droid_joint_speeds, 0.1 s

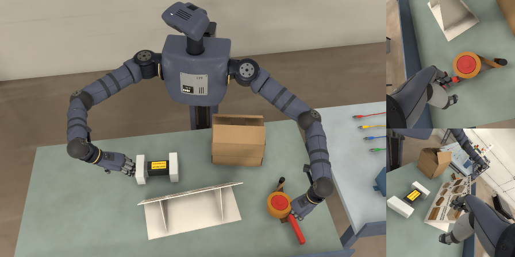R joints 87 45 -71 72 120 -95 -73, 555 -228 1095, -1 2 -100, -28 96 2, 78, tips 15 1 124, 21 93 125, 4 93 125, -12 94 122, -27 95 107. L joints 56 60 -50 61 85 -89 -66, 513 514 906, -26 33 -91, -39 83 41, 23, tips 15 -28 125, 21 -66 126, 4 -65 126, -13 -66 122, -28 -68 110. Torso joints 721. Base. Camera 1214 230 2273, -60 -14 -79, -17 98 -4

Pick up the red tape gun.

[0.00, 0.01, 0.00, 0.03, 0.00, 0.01, 0.02, 0.19, 0.000, 0.000, 0.000, 0.000, 0.000, 0.000, 0.000, 0.000, 0.000, 0.000, 0.000, 0.000, 0.000, 0.000, 0.000, -0.02, 0.02, 0.01, 0.01, 0.01, 0.00, -0.01, 0.77, 0.000, 0.000, 0.000, 0.000, 0.000, 0.000, 0.000, 0.000, 0.000, 0.000, 0.000, 0.000, 0.000, 0.000, 0.000, 0.000, 0.070, 0.000, -0.16]
